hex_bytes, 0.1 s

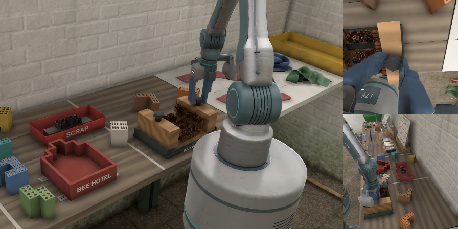R 196 715 1442, 0 100 -1, 92 0 39, 36. Base. Camera 843, 5 48 88, 99 -11 0

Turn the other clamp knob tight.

800800800800800800777800800800
